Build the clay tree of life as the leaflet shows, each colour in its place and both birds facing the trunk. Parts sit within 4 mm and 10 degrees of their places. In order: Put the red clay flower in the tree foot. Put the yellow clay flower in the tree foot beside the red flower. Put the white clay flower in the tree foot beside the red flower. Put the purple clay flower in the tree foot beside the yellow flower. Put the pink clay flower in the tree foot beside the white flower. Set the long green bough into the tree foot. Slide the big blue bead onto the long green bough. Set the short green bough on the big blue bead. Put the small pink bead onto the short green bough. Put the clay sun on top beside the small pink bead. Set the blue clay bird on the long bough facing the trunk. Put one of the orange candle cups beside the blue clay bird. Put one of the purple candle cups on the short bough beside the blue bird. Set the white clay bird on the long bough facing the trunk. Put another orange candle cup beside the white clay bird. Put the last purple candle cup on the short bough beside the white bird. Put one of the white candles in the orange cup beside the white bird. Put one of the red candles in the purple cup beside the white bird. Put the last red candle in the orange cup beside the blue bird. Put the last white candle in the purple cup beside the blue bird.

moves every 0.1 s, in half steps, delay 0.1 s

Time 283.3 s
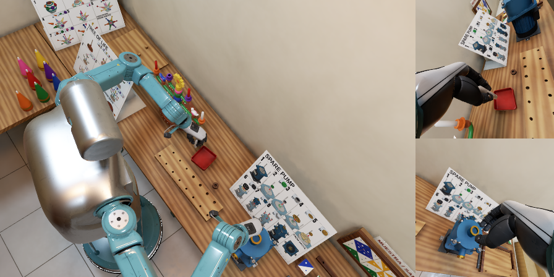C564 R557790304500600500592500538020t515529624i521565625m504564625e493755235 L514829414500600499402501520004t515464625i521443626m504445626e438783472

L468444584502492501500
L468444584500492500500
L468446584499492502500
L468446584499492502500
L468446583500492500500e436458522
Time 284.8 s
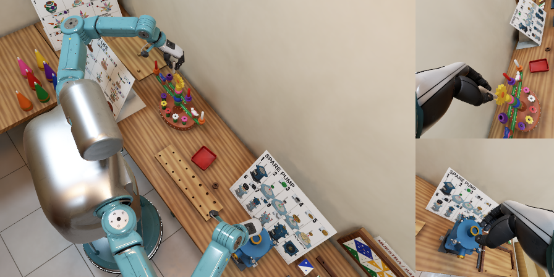C564 R557790304500600500593500538020t515529624i521565625m504564625e493755235 L486788482500600500400500498004t515464625i521443626m504445626e393758485

L483554543500496500500
L491580522
L498584508
L500568500
L501548498
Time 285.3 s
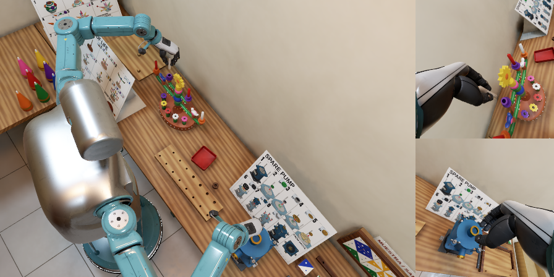C564 R557790304500600500593500538020t515529624i521565625m504564625e493755235 L484804488500600500400500496004t515464625i521443626m504445626e388761484

L500526500
hold
L500500500
hold
hold
Lt500495499
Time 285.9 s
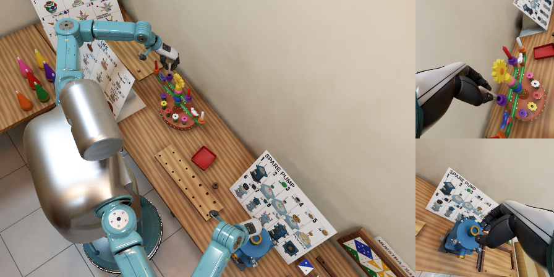C564 R557790304500600500593500538020t515529624i521565625m504564625e493755235 L484808488500600500400500496004t515464625i521443626m504445625e388761484

hold
hold
hold
hold
L497506501498500499500
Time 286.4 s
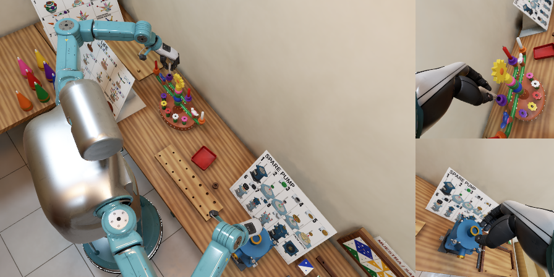C564 R557790304500600500593500538020t515529624i521565625m504564625e493755235 L484808488500600500400500496004t514464625i521443626m504445626e388761484

L497512501496500498500
L497516501496500498500
L497514501
L499512502
L500510500
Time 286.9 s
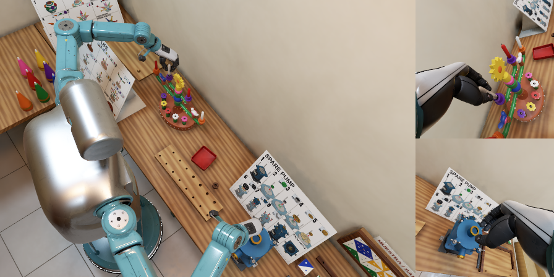C564 R557790304500600500593500538020t515529624i521565625m504564625e493755235 L484812488501600498400501496004t514464625i521443626m504445626e387762483

L501510498
L501508498
L500506500
Lt502494498i500504499
hold
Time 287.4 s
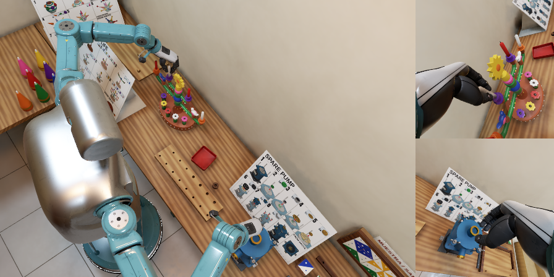C564 R557790304500600500593500538020t515529624i521565625m504564625e493755235 L484814488501600498400501496004t514463625i521443626m504445626e387762483

hold
L500506500
L500514500
L500516500
L500510500t501496499i500504499
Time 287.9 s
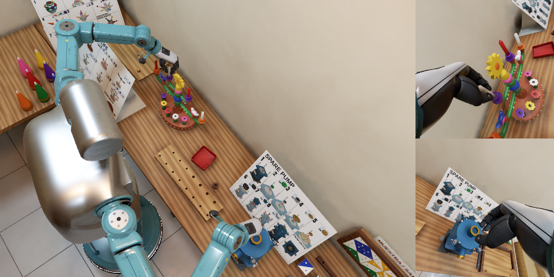C564 R557790304500600500593500538020t515529624i521565625m504564625e493755235 L484816488501600498400501496004t514463624i521443626m504445626e387762483

L500506500t500499500i500501500m500501500
Lt500501500i500499500m500499500
Lt500501500i500498500m500498500
Lt500502500i500498500m500497500
Lt500503500i500497500m500497500
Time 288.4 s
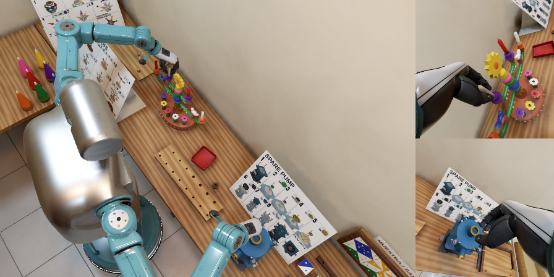C564 R557790304500600500593500538020t515529624i521565625m504564625e493755235 L484817488501600498400501496008t514465625i522441626m504443626e388763483

Lt500505500i500495500m500493500
Lt501505500i500494500m500493500
Li500496499
Li499499499
hold
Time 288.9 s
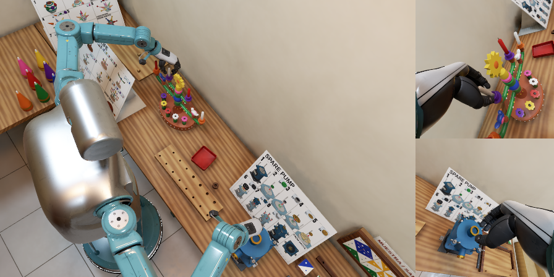C564 R557790304500600500593500538020t515529624i521565625m504564625e493755235 L484817488501600498400501496020t515470625i521435625m504436626e388763483

hold
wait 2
L500480500
L500456500
L500430500
L500412500
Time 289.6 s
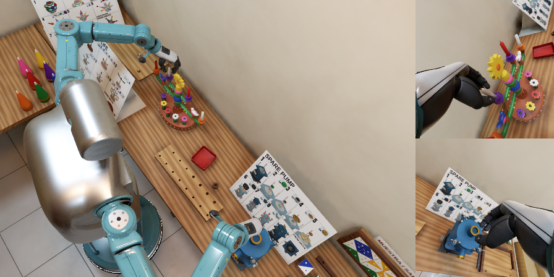C564 R557790304500600500593500538020t515529624i521565625m504564625e493755235 L484810488501600498400501496020t515471625i521435625m504436626e387761484

L494404499
L482404500
L458418504
L433438505
L412462506
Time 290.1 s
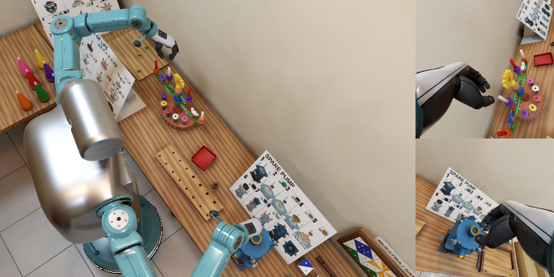C564 R557790304500600500593500538020t515529624i521565625m504564625e493755235 L477787489501600498400501496020t515471625i521435625m504436626e381756482

L403482508501500503500e411478468
L401494507e414480458
L402498505502500501500e413488451
L403498503e418486444
L410498498501502503500e429488445
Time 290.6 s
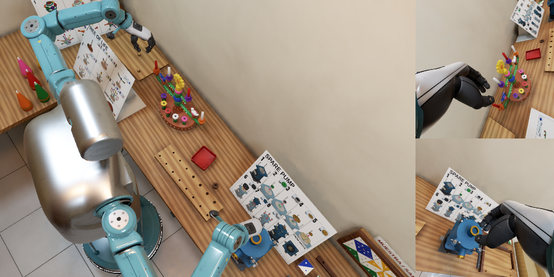C564 R557790304500600500592500538020t515529624i521565625m504564625e493755235 L451783490501600500400501496020t515471625i521435625m504436626e358751469

L432500489e450496457
L458498486
L480500490
hold
L500500500500500500500
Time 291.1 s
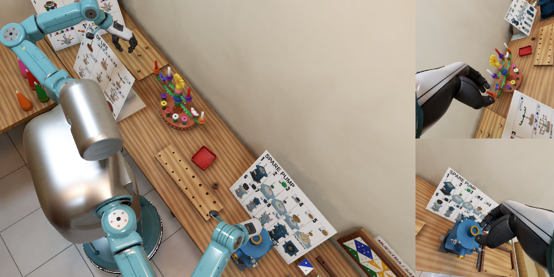C564 R557790304500600500593500538020t515529624i521565625m504564625e493754235 L438783488500600500400500497020t515471625i521435625m504436626e350750462

hold
L500500500
hold
hold
hold
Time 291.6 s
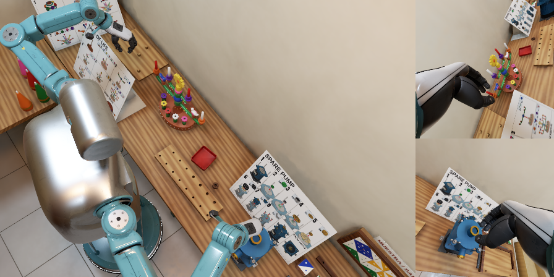C564 R557790304500600500593500538020t515529624i521565625m504564625e493754235 L438783488500600500400500497020t515471625i521435625m504436626e350750462

hold
hold
hold
hold
hold
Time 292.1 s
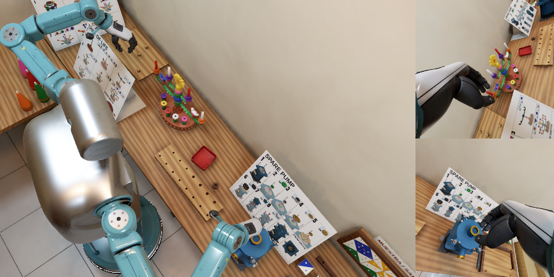C564 R557790304500600500593500538020t515529624i521565625m504564625e493754235 L438783488500600500400500497020t515471625i521435625m504436626e350750462

done
